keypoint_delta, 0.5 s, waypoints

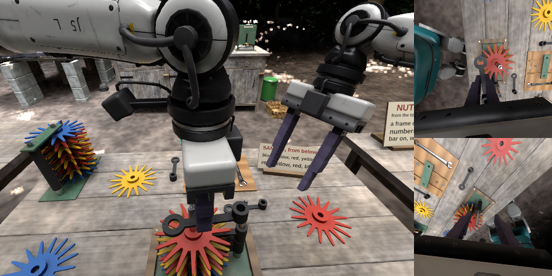R 161 268 282, -29 94 -19, 54 0 -84, 66. L -6 274 184, 0 100 -1, -16 1 99, 13. Base. Camera 530, 0 55 83, 100 0 0

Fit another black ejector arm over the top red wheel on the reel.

R498500501500500499501500499 L499500499501499495499500507 B508500438
